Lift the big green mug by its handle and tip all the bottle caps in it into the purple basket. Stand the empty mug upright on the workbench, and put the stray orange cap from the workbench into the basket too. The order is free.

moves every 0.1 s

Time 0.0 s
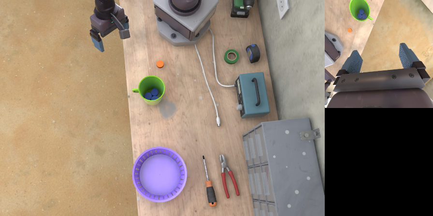C577 R461765366501593464430475433094e520709428

R500500500500500500470
R502505501
R506512502500499499500
R513523503501498498500
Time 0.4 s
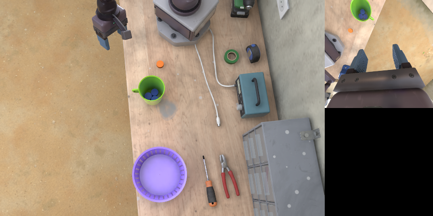C577 R462767367502593464430475433064e521709428

R518533504501497497500
R523542506501496495500
R526548507501495494500
R528551508502494493500
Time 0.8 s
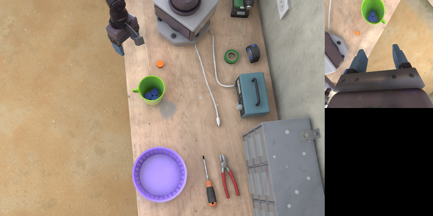C577 R473788369511593466434482427064e520709428

R528551508502494493500
R527551508501494493500
R527552508501494493500
R527552507502494493500
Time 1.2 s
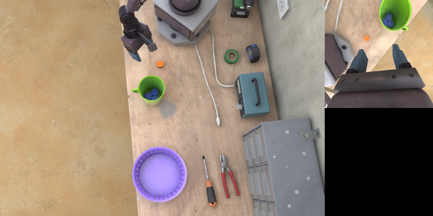C577 R485811373524592470439490421064e513710421

R527551507502494493500
R527551508501494493500
R526551508500494494500
R524548507500495495500
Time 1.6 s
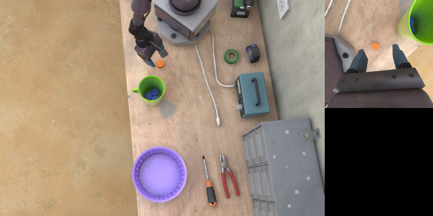C577 R497833376536590474446497416064e497717408

R520543506501496495500
R515534504501497497500
R509524503500498499500
R504513502
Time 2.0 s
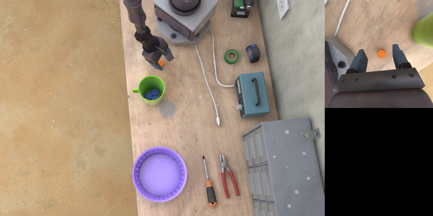C577 R502847378540588476449500414064e480729401

hold
hold
hold
R500500500
R500502500
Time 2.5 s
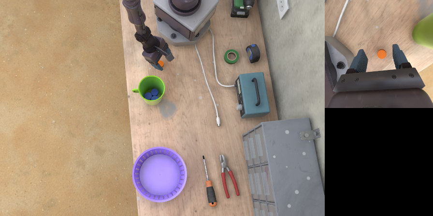C577 R502847378540588476449500414064e479730401

R498509500
R497517500
R497523500
R498524500
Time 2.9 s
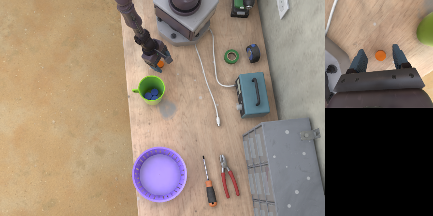C577 R501855377540588476449500414064e471737401

R499519500
R500512500e481519512
R500506500e489510509
Re497503503
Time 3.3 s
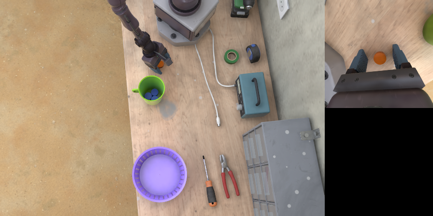C577 R501860377540588476449500414064e463746405

hold
R500499500500500500460
R500499500500500500460
R500500500500500500460
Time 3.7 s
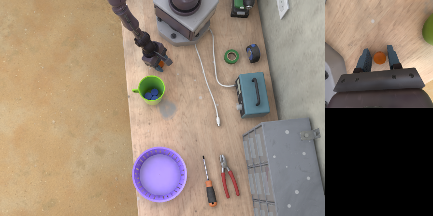C577 R501860377540588476449500414031e463745405

R500500500500500500460
hold
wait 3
R500491499
R499481499500501500500
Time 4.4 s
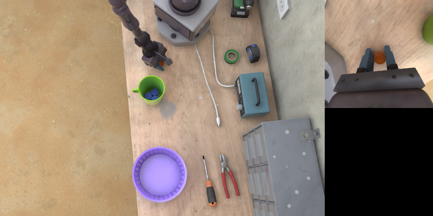C577 R501859377540588476449500414030e465743404

R498468497500504500500
R497456495499506500500
R496447490499508499500
R496444485498510499500
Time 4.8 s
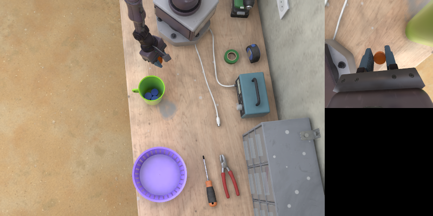C577 R500840375538588472442499419030e486724404

R499444479498512499500
R501448471498512499500
R502459459498512499500
R502471449497513498500
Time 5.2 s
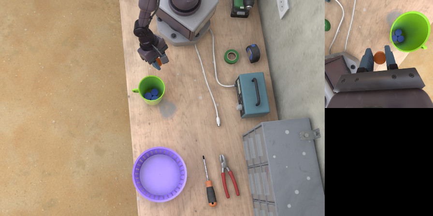C577 R500819362533587463428497430030e506712413

R502484442497513498500
R502494438497512498500
R501502437497512498500
R499508437496513498500
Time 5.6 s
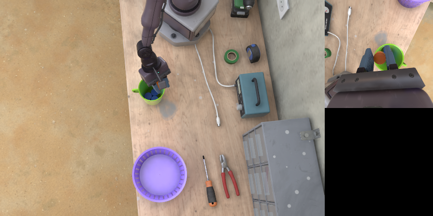C577 R500815337528585455417498444030e505716403

R498512438496513498500
R498513439496512498500
R498515439496512498500
R498517440496512497500
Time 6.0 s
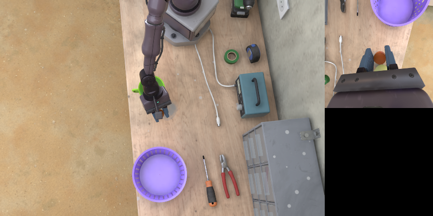C577 R500820310522581446408498460030e501726387

R498519441496511497500
R498521442496509498500
R498521447497506499500
R498519455
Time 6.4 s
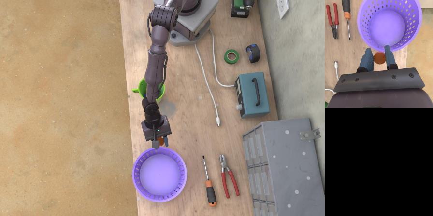C577 R499829286518578440404500472030e503742371

R499515467
R499511479
R499506489
hold
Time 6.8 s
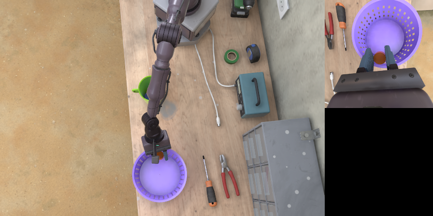C577 R499833276517578439404500473030e506751364

hold
hold
R499505492
R499510483
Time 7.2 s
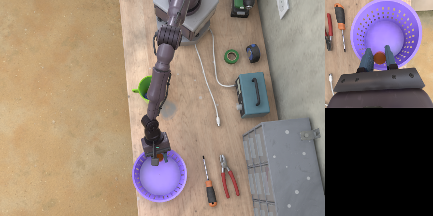C577 R499835273517578439404500473030e507753363

R500516474
R500520470500501500500
R501522473
R501520479
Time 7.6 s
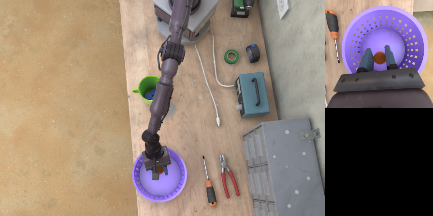C577 R499843262517578440404500473030e510771357

R500516486
R501512492
R501509494
R501508495500500500518
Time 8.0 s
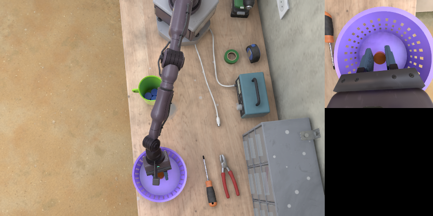C577 R500848258517578439404500473030e510783356

R500505498
R500502500
hold
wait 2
R497493504
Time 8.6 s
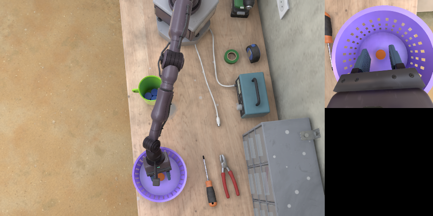C577 R500849258517578439404500473048e510786356

R493486510
R487479520
R483475529500499500500
R480473537501492500500
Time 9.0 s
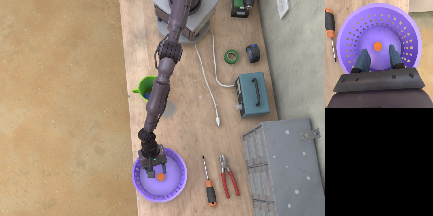C577 R495842264517578439404500473048e507767358

R477475542503485499500
R475482546503478498500
R475491548503473498500
R475496549502471497500
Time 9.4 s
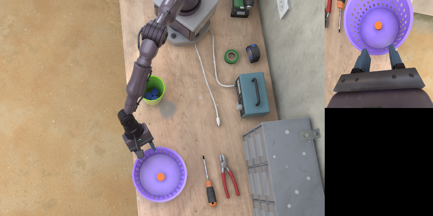C577 R484833285535579450416503446048e494754367

R475496549501470496500
R475495550499470495500
R475495550498471493500
R476494550497471492500
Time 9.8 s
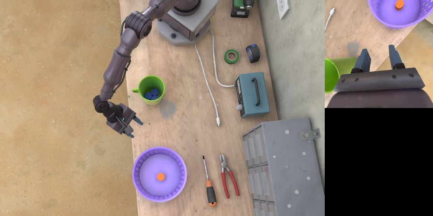C577 R474831306559575469447507415048e481754374

R475494551496472492500
R476494551496472491500
R477494550495474489500
R479496547495478490500
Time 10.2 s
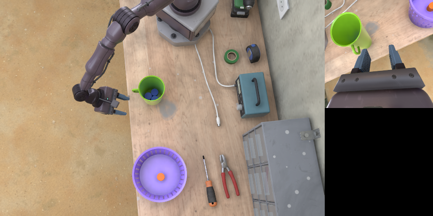C577 R464828328576564491485504401048e471759381

R483498542496483492500
R490500532498489494500
R496502521499494497500
R500502511
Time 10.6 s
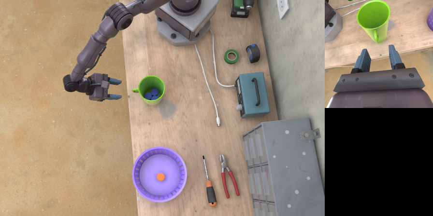C577 R460827341582557502503500400048e467761385

R500501503
hold
hold
R507505500
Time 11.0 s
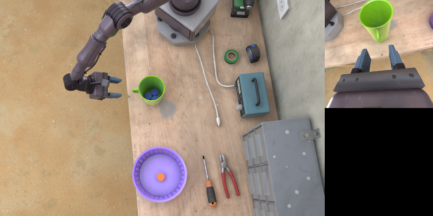C577 R460828343582557503504500400048e467761385

R515510500
R523514500
R527517500
R524517500
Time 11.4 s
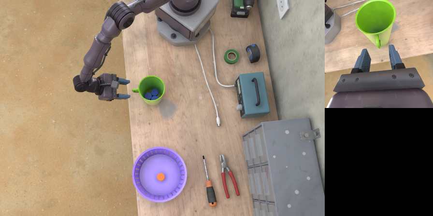C577 R467832343582557503504500400048e469758384

R519514500
R514510500
R509506501
R504502501
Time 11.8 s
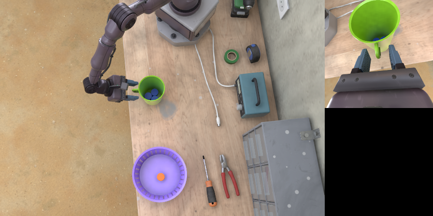C577 R475838343582557503504500400048e470758383

R501501500
hold
R500500500500500500460
R500500500500500500460
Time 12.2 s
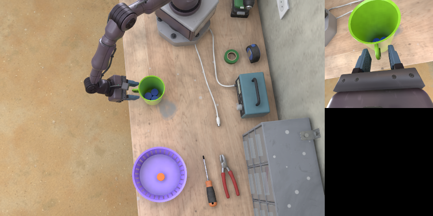C577 R476838343582557503504500400033e470758383

R500500500500500500467
hold
hold
hold
R500494500
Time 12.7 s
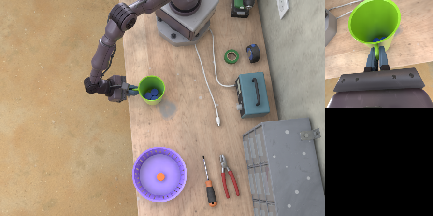C577 R476838343582557503504500400007e470758383

R500486500
R500477500
R499470499
R498461494500501504500
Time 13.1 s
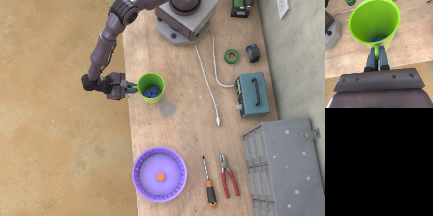C577 R475827343581558503503500400007e472752385

R497455487500501509500
R496456477499502515500
R495461469499502520500
R495467462499502523500
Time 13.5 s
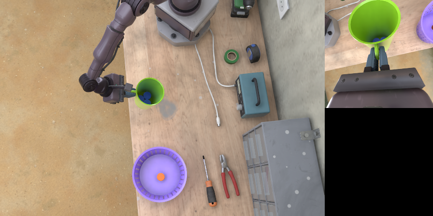C577 R473811334567574500501500400007e482739386

R496473458498503523500
R497481459498503521500
R499487463498502519500
R500493472498501514500
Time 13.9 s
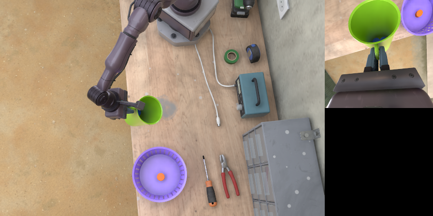C577 R472801315538593496498497400007e491738380

R500497482499501509500
R500499492500501505500
hold
R500500500
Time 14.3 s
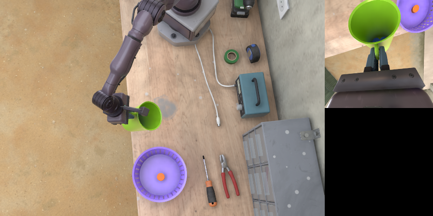C577 R472801312532595496497496400007e493738378

hold
R500500499
R500499492499500504500
R501499483499501509500
R503500471498501516500
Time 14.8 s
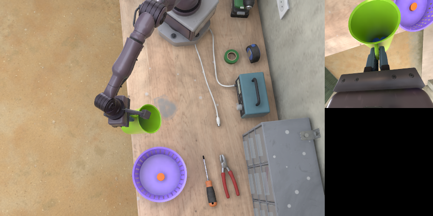C577 R472801308525597495497495400007e495740376

R505500462497502521500
R506503458497502525500
R506506457496502527500
R506509460496501528500
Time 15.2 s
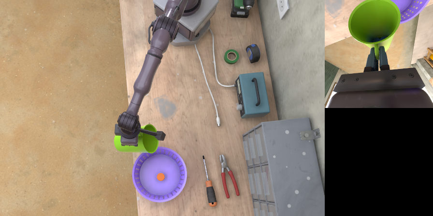C577 R474802293495600492497491400007e505748366

R506511465496501528500
R510513472495501528500
R514514479495501527500
R517511487496500525500
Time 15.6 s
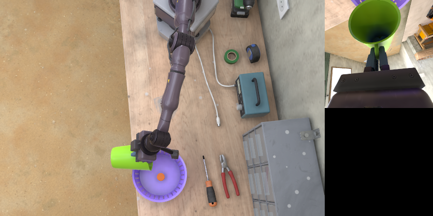C577 R479807278451586485501484401007e519759359

R519507492497500523500
R520505494497499521500
R520507495497499520500
R519508496497499520500
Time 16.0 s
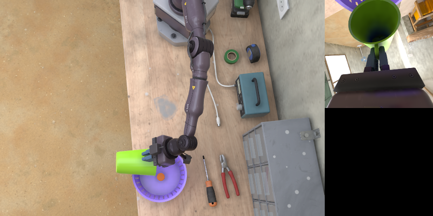C577 R487810275426565481508480402007e533765358

R520510496497500519500
R520510497497499519500
R519509498497499519500
R516506499498499515500
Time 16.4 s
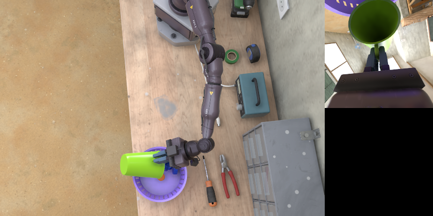C577 R496814274411540478515479403007e543776357

R511504499499499510500
R505502500500500505500
R502500500500500502500
R500500500
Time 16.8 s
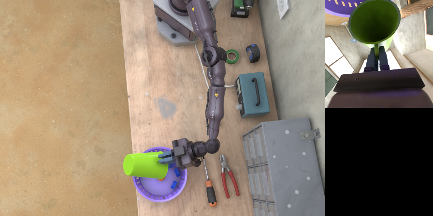C577 R499815274408531477517480404007e544781358

hold
hold
hold
hold
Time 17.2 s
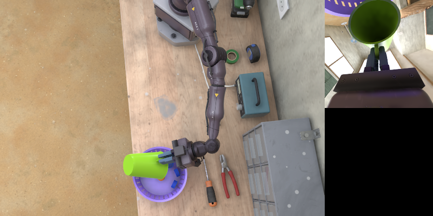C577 R499816274408531477517480404007e545781358

R496499500500501496500
R491497500501501491500
R483493501502501485500
R477490503503501480500
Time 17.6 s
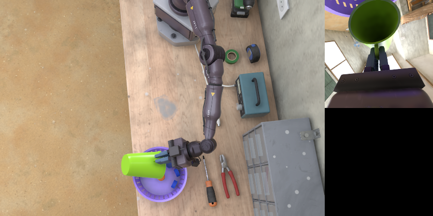C577 R495814274412543479514479403007e542775357

R473488505504501475500
R472487506504501472500
R472488507504501470500
R473490509504500470500
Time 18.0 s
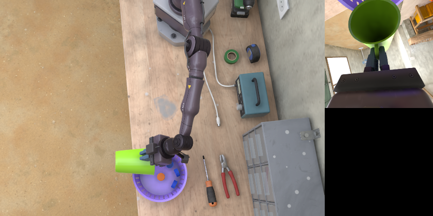C577 R483809276437576483504481402007e526761358

R478488514504500471500
R484485520505499471500
R489485529505499471500
R492488537504499470500
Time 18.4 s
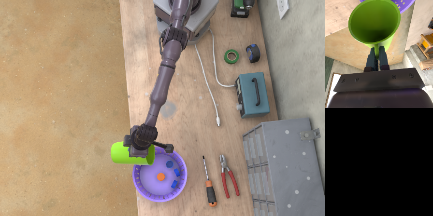C577 R475803285476596488498488401007e509752363

R493491544504498470500
R493494549505498470500
R494499552505498471500
R496504554504497471500
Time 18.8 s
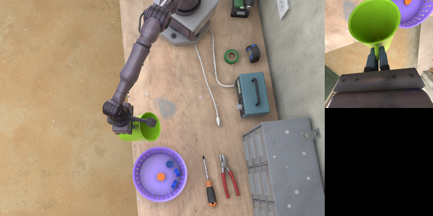C577 R473800305521598493497494400007e496740375

R499511556504497470500
R501519557504497470500
R503527554503497471500
R505534549503497473500
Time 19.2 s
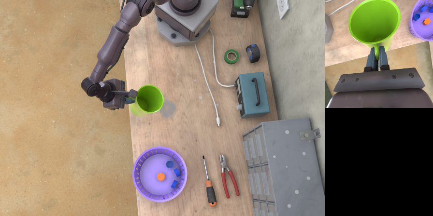C577 R473807329561579498500498400007e484738385

R506543541503497476500
R506548531502497480500
R504545518501498487500
R502539508
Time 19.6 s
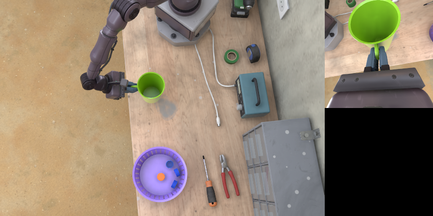C577 R475824342580559503503500400007e473750385

R500529502500500499500
R500520501
R500513500
R499509500
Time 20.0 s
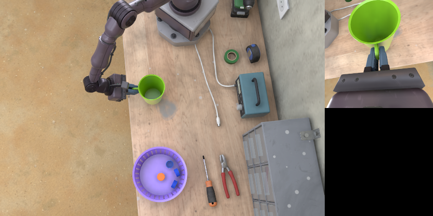C577 R476836343582557503504499400007e470756384

R499506500
R500505500
R500504500
hold
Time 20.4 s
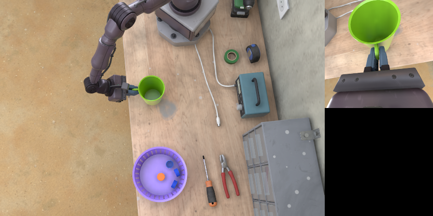C577 R475838343582557503504500400007e470758383

R500500500
hold
R500500500500500500540
hold
hold
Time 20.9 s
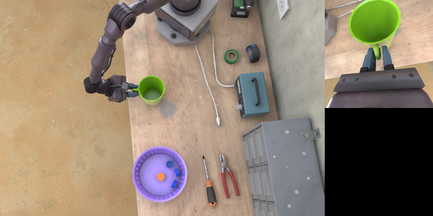C577 R475838343582557503504500400030e470758383

hold
hold
hold
R500499500
R495496500
